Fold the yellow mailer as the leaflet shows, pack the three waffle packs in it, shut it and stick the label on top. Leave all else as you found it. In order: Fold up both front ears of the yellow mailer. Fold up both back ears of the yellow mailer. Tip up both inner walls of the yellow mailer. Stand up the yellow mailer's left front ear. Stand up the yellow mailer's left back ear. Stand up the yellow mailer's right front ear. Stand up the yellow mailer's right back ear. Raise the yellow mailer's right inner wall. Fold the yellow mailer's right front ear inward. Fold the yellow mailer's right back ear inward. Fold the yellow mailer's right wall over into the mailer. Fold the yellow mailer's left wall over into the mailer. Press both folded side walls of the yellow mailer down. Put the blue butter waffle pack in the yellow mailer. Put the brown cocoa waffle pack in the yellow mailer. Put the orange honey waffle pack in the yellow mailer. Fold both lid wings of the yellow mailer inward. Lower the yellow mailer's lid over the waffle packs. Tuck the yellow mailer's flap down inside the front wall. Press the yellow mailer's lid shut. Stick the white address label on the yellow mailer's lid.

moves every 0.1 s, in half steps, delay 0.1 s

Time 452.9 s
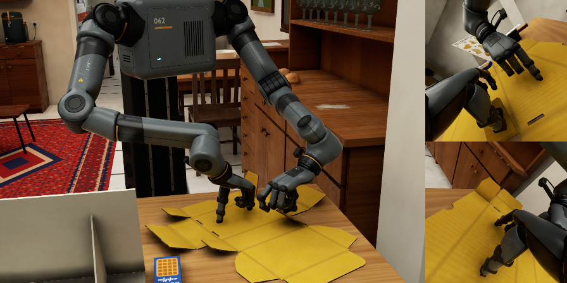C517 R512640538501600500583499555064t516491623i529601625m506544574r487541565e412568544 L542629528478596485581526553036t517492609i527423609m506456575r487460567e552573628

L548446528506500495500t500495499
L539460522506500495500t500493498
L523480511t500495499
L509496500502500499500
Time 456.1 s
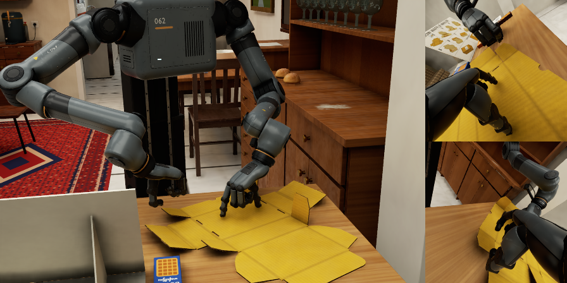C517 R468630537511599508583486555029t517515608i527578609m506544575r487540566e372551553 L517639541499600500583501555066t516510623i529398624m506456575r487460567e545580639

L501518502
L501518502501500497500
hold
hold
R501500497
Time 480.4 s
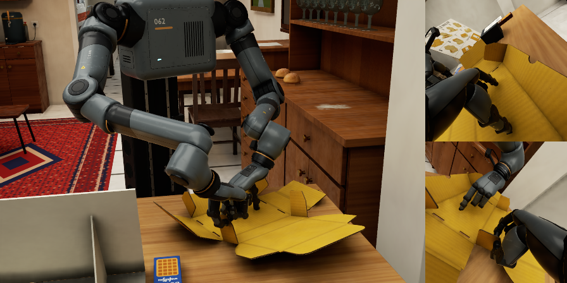C517 R504628503512599499583490555000t516535607i524550609m506544567r487540559e411559536 L516638540498600499583502555061t517508623i528403626m506456575r487460567e545580639

R468508555477498484500
R469520552476500482500m500500497r500501498 Lt500497500
R470530549477500484500
R472538544480498485500
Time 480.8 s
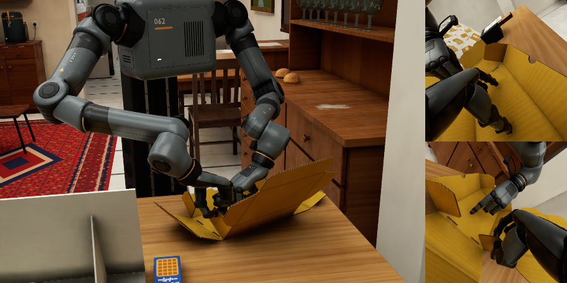C517 R498629511523596483582490557000t516536607i524550609m506544564r487541557e393561544 L516638540498600499583502555062t517508622i528403626m506456575r487460567e545580639

R480538533485498487500m500501499r500501499
R491524518
R499512507
hold
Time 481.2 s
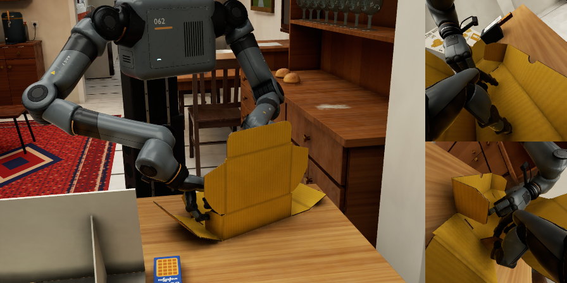C517 R495634517530592475581490558000t516536607i524550609m506545563r486542556e388562548 L516638540498600498583502555061t517508622i528403626m506456575r487460567e545580639

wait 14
Rt503507498i499492494
hold
hold
hold
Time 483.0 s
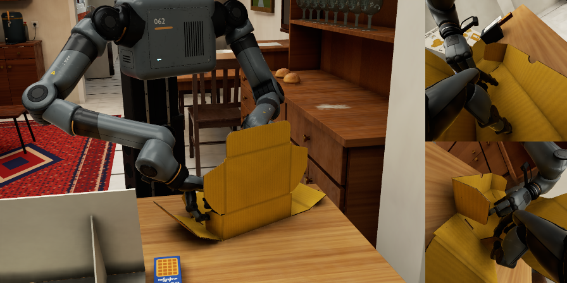C517 R495634517530592475581490558000t517535607i524550608m506545563r486542556e388563548 L516638540498600499583502555061t517508622i528403626m506456575r487460567e545580639

hold
L505490506
L506456508t499491503i499507502
L508420507497500504500t500490501i500502499
R498504501498500501500 L511402515495498509500t500492499i500500496
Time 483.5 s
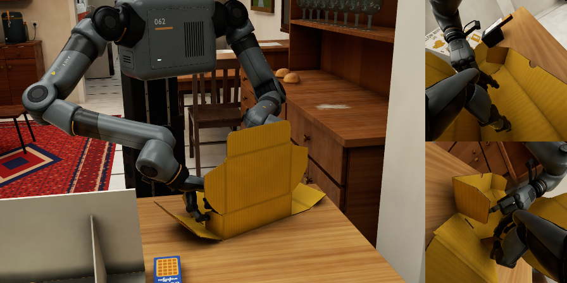C517 R495634517530592475581490558000t517535607i524549608m506545563r486542556e388563548 L518627542497600498583503555048t517498624i527412627m506456575r487460567e548580641

L513400523494496516500t500492493
L515408524495492522500t500497495i500504492
L516432521499484527500t500497495i500503495
L516460519505480529500t500490500i499511499m500500499r500500499e489508534
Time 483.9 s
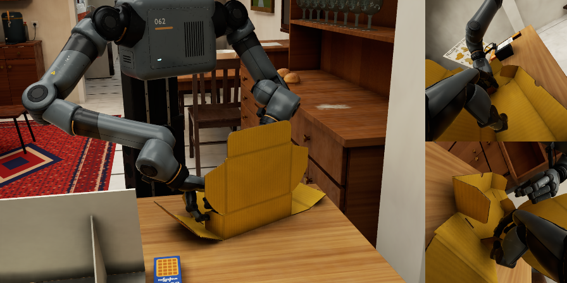C517 R495634517529592474581490558000t517535607i524549608m506545563r486542556e388562548 L520609547482598494576518562039t517492618i527416620m506456575r487460567e551579649

L512482516509478529500t500499498i500500498m500500501r500499500
L510496513509476529500t500495500i500505499m500500499r500500499
L512502512510476526500t501490499i500509497m500500497r500500497
L512504512510476526500t500504499i500496499m500500501r500500501
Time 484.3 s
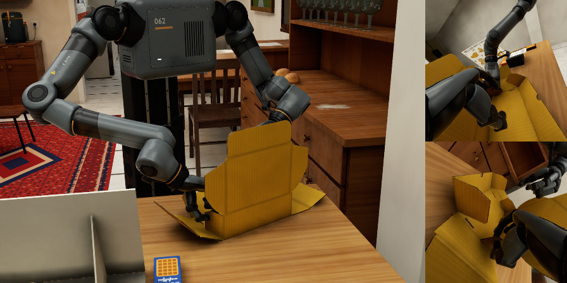C517 R495634517529592474581490558000t517535607i524549608m506545563r486542556e388562548 L522608549465594496562527574030t517485618i527423619m506456574r487460565e547581655

L510504513510476526500m500500501r500500501
L510504513510476526500m500500502r500500502
L510504511510476526500
L510504513508474527500
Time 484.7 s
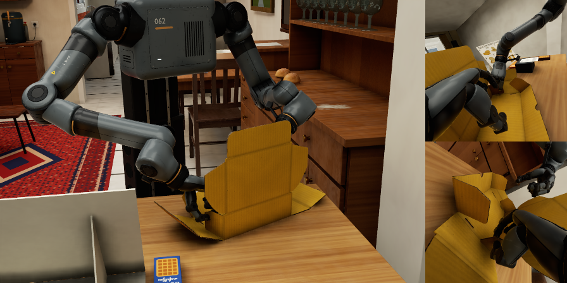C517 R495634517529592474581490558000t517535607i524549608m506545563r486542556e388562548 L523608552448585494542531585040t517492617i527416618m506456575r487460567e543583661

L510504513508474527500
L510504513510476526500
L510504513510476526500
L509506514510476526500
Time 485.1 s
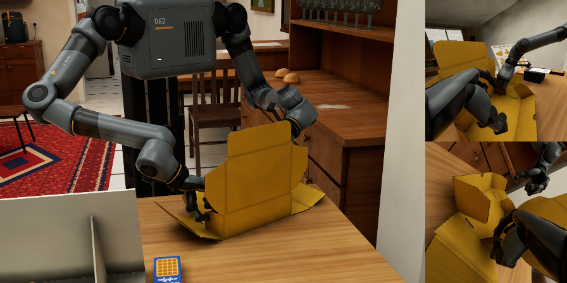C517 R495634517529592474581490558000t517535607i524549608m506545563r486542556e388562548 L525608555433574489518531593040t517492617i527415618m506456575r487460567e537585667

L509506514510476526500
L510504513510476526500
L510504513508476527500
L509506514508476527500
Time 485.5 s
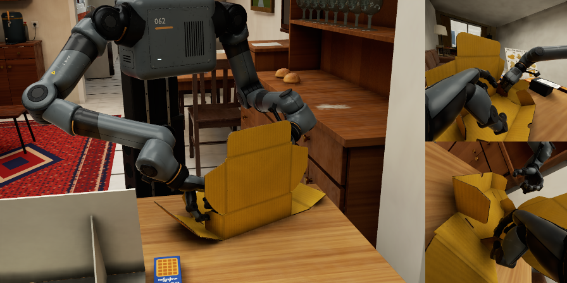C517 R495634517529592474581490558000t517535607i524549608m506545563r486542556e388562548 L527609558422558479492525597040t517492617i527415618m506456575r487460567e531586672

L507506514510476526500
L509504514510476526500
L509504514510476526500
L507506514510476526500
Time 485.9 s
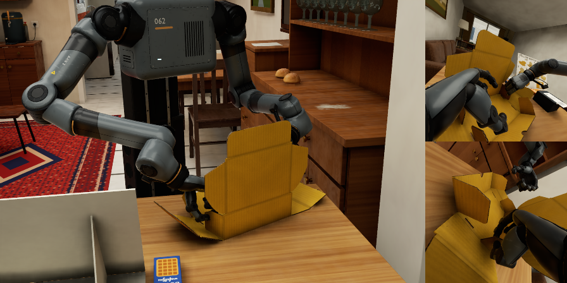C517 R495634517529592474581490558000t517535607i524549608m506545563r486542556e388562548 L529609560416544468471514595040t517492617i527415618m506456575r487460567e524586678

L509506514510476526500
L507504514508476527500e455500517
L507504514507476525500
L507504514509476524500
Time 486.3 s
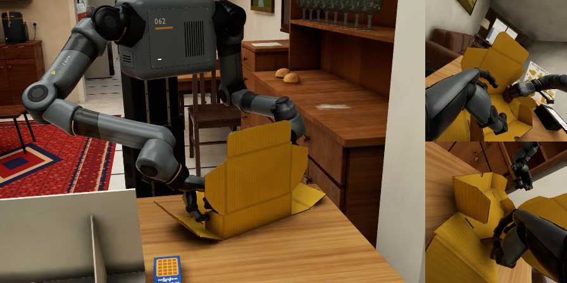C517 R495634517529592474581490558000t517535607i524549608m506545563r486542556e388562548 L530610563416532457455502589040t517492617i527415618m506456575r487460567e514586682

L506504513510476526500e475490527
L506504513509478524500e488486532
L504504509505486515500e497490521
hold
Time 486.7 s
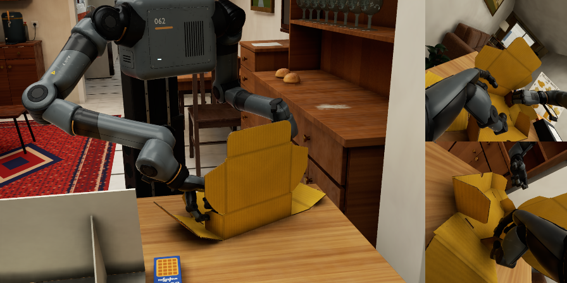C517 R495634517529592474581490558000t517535607i524549608m506545563r486542556e388562548 L531610565419521445443488581040t517492617i527415618m506456575r487460567e511583687

hold
hold
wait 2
L498498501
hold
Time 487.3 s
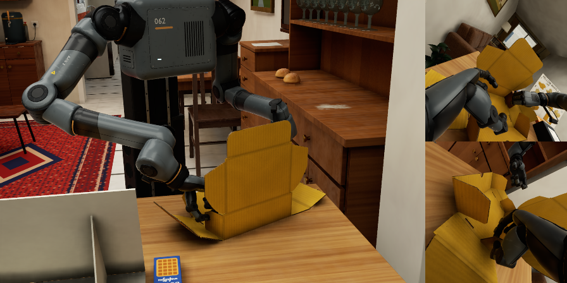C517 R495634517529592474581490558000t517535607i524549608m506545563r486542556e388562548 L531610565419521446443488581040t517492617i527415618m506456575r487460567e511583687

L498500501
hold
hold
L493522503
L488544508
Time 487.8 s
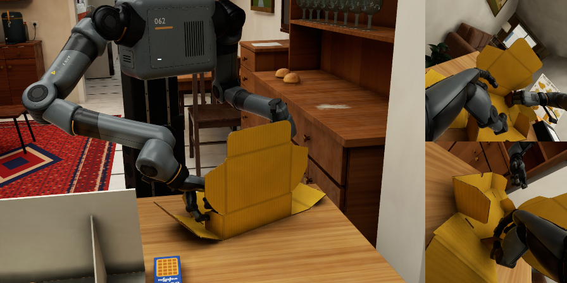C517 R495634517529592474581490558000t517535607i524549608m506545563r486542556e388562548 L530612565419521446443489581040t517492617i527415618m506456575r487460567e510583687

L485556509
L486554507
L496544495e512504492
L508532485e533504491
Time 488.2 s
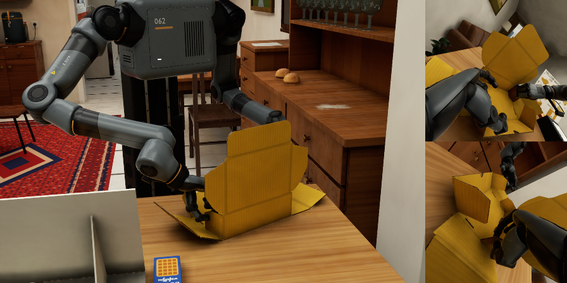C517 R495634517529592474581490558000t517535607i524549608m506545563r486542556e388562548 L528623566419520445443489581040t517492617i527415618m506456575r487460567e510584686

L516516477e535506486
L518500472
L519496469
R500504500 L519498469502498499500
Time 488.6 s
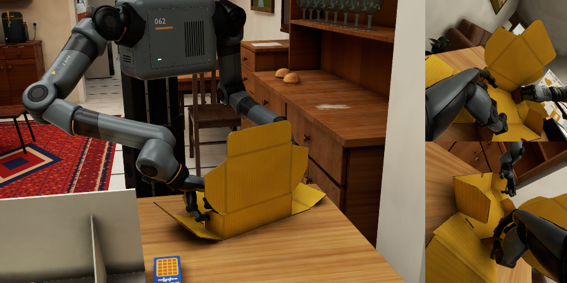C517 R495634517529592474581490558000t517535607i524549608m506545563r486542556e388562548 L532624560419520445443489581041t518493617i527415618m506456575r487460567e517585682

L521504468
L519508469t499499499
L518514472
L517518475t497498499
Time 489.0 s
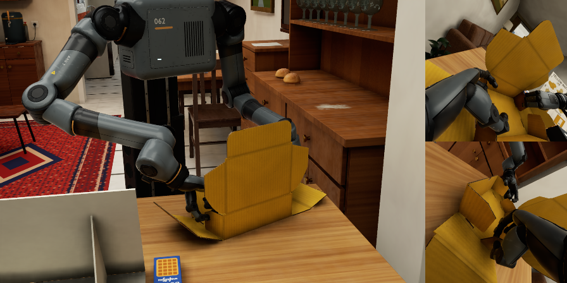C517 R495634517529592474581490558000t517535607i524549608m506545563r486542556e388562548 L536625554419521445442488581041t521493616i527415618m506456575r487460567e520587676

L510518484496502495500t495498500
L503514496490502493500t493498500
L499512503493502494500t492498500
hold
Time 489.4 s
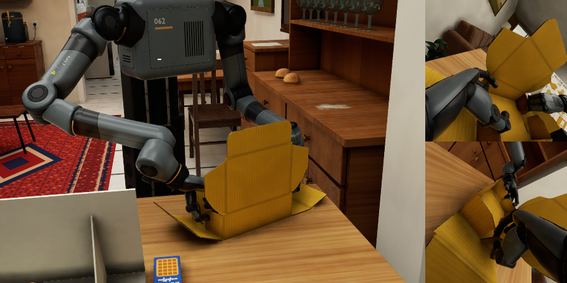C517 R495634517529592474581490558000t517535607i524549608m506545563r486542556e388562548 L537626552419521445443491582039t523491617i527415618m506456575r487460567e522588672

L499512503496500497500t489499499
Lt488500499
Lt487500499
Lt486500499
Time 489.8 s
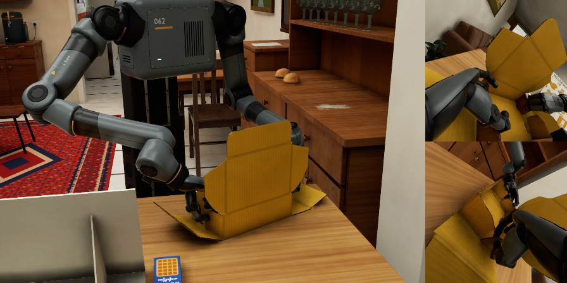C517 R495634517529592474581490558000t517535607i524549608m506545563r486542556e388562548 L537626551419521445443491582039t522491616i527415618m506456575r487460567e522588672

Lt485500499
hold
Lt487500498
Rt503506498i500494496 Lt487500498
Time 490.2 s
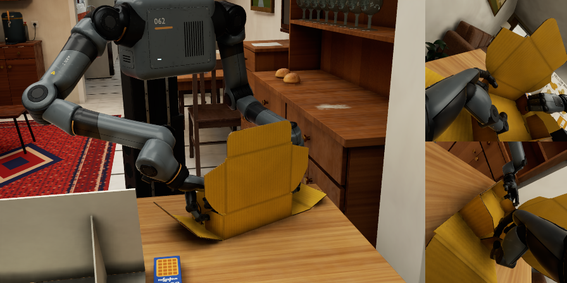C517 R495634517529592474581490558000t517535607i524549608m506545563r486542556e388562548 L537626551419521445443491581040t518492616i527415618m506456575r487460567e522588672

Rt501503499i500497498
Rt500499500i500501500
L499514507t487499499
Rt500498500i500502500
Rt500498500i500502500
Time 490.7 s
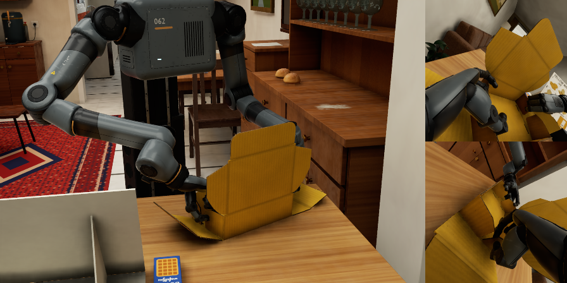C517 R495635517529592475581490558000t517533607i524551608m506545563r486542556e388563548 L537625551419521445442491581040t516492617i527415618m506456575r487459567e522588672

Rt500495501i500505500m500500501r500500501 Lt488499498
Rt500491500i501513500m500500502r500499505 Li500501500
Rt500493500m500499509r500498507 Lt489499498r500501500
Rt501497500i501508501m500499508r500498507
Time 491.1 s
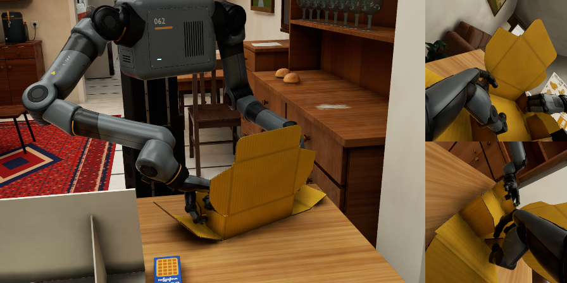C517 R495634517530592475581490558012t517526607i525563608m506544566r487541562e388563549 L537625551419521445443492581040t516492616i527415618m506456575r487460567e522588672

R501502497t500501501m500500512r500499505 Lt489500498
R503484496t500502500m500501510r500500504
R503458496t500499500i500503500m500502510 Lr500501501
R501430497503500501500t500493500i501508500m500501507
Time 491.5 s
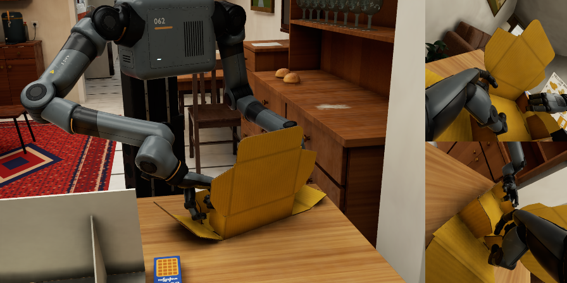C517 R495630517529592475581490558012t517527608i526565609m506545577r487540566e387561548 L538625551419521445443492581040t516492616i527415618m506456575r487460567e522588672

R492412497506500504500t500487501i501513501m500499500
R469420490516498506500t500487504i501513504m500499496
R443436478525498511500 Li500501499
R427450470532498512500 Lt490499499
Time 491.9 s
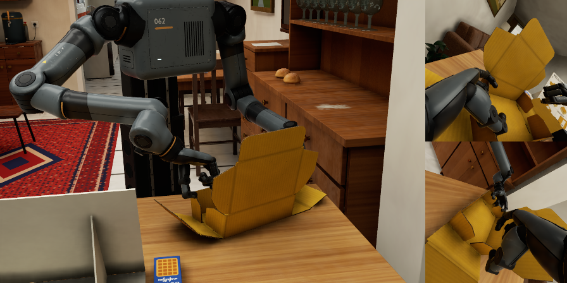C517 R488613515525595484581488558032t517513611i527580612m506544576r487540567e381551544 L538625551419521445443492581040t516492616i527415618m506456575r487460567e522588672

R420460467534498511500
R417474459529498506500 Li500501500
R416488453524498504500
R416502449521498501500 Lt491500499
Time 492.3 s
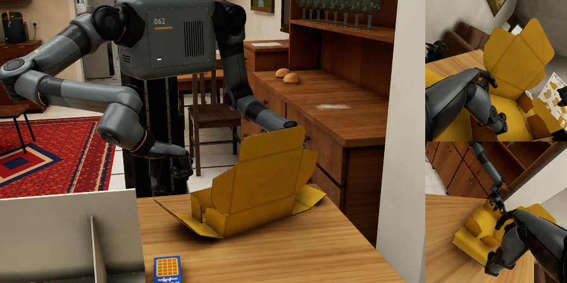C517 R470607508521598504581481556034t517512612i527581613m506544575r487540567e377545544 L538625551419522445443492582039t516492616i527416617m506456575r487460567e522588672

R418510443517500499500 Lr500500499
R427512448514500496500e505498496 Li500501501
R440512457510498498500
R465508472506500499500
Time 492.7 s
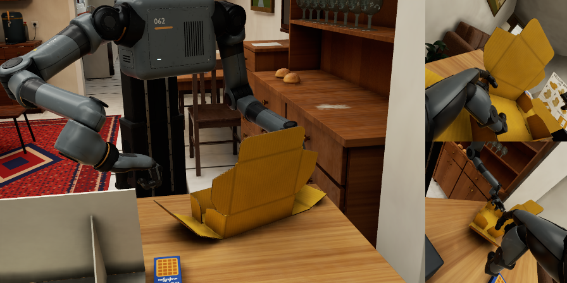C517 R453609497523596515580473554034t517512612i527581613m506544575r487540567e378545543 L537625551419522445443492582040t516492616i527415618m506456575r487460566e522587672

R489504490503500501500
hold
Lt492499499
hold
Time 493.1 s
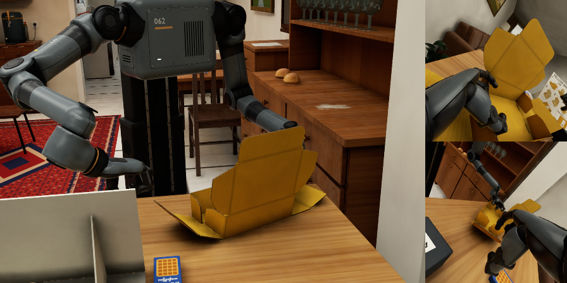C517 R453609497523596515580473553034t517512612i527581613m506544575r487540567e378545543 L538625551419522445443492582040t516492616i527415618m506456575r487460566e522587672

hold
hold
R502500499 Lr500500501
hold
hold
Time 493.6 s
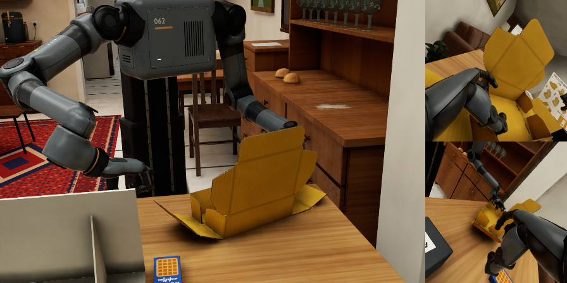C517 R453609496523596515580473553034t517512612i527581613m506544575r487540567e378545543 L538625551419522445443492582039t517492616i527415618m506456575r487460567e522587672

hold
Ri500501501
R502500499t500497505i500505506m500500508 Lt492500499
Rt500489510i501514511m500508528 Li500501499
Rt500480510i502519509m500535544
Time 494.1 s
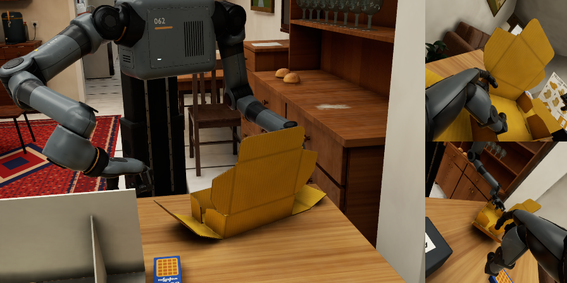C517 R453609496523596515580473553042t517508617i527588620m506544586r487540567e378545543 L538625551419522445443492582039t517492616i527415618m506456575r487460567e522587672

Rt500480505i502518503m500557538
Rm500547521 Li500501500
Rm500529503
Rt500498499m500514499 Lt493501500
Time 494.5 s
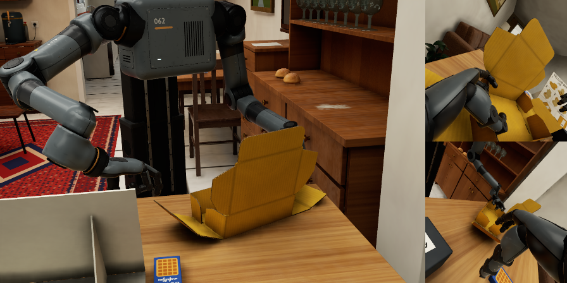C517 R453609496523596515580473553096t517488622i529606623m506599625r487540567e378545543 L538625551419522445443492582039t517492616i527416617m506456575r487460567e522587672

Rm500508499 Li500501501
Rt500499500 Lr500501500
hold
Lt492500499
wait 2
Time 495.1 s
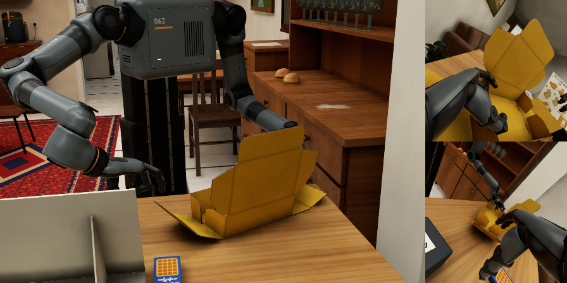C517 R453609496523596515580473553096t517487622i529606623m506607624r487540567e378545543 L538625551419522445443493582040t517492617i527416618m506456575r487460567e522587672

L500516504t497497497i500502498
L504516505498502501500t499496500i500504500m500500499r500500499
L504516505t499493499i499507499m500500497r500500497
Lt499492499i500508499
Lm500500497r500500497
